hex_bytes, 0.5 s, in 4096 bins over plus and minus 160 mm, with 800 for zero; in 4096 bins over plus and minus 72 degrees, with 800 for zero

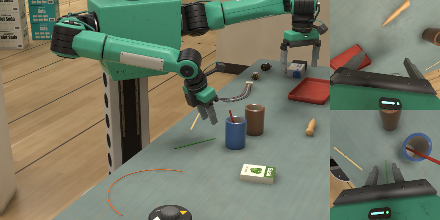R 126 660 1592, 31 92 22, 55 1 -83, 38. L 446 555 1790, 0 100 0, -94 0 -35, 110. Camera 738, -1 37 93, 100 2 0

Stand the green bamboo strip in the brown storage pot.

7D881496C7D782285EA7B801802800800800800000
